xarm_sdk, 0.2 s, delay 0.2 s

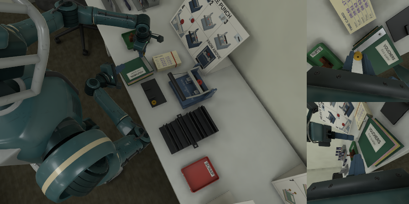R 421 119 894, 91 18 -38, -26 -49 -83, 0. L 556 118 885, 0 1 -100, -92 -39 -1, 24. Base. Camera 132 -342 1745, 30 24 -93, 72 -69 5
right.set_servo_cartesian([420.9, 118.9, 894.1, -114.7, -23.4, -68.5])
right.set_gripper_position(0)
left.set_servo_cartesian([556.5, 118.1, 885.2, -179.5, 0.5, -66.8])
left.set_gripper_position(183)
base.move(0.0, 0.0, 0.0)

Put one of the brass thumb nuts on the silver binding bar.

right.set_servo_cartesian([420.8, 119.0, 893.9, -114.6, -23.3, -68.6])
right.set_gripper_position(1)
left.set_servo_cartesian([556.1, 115.6, 879.1, -179.6, 0.5, -61.9])
left.set_gripper_position(0)
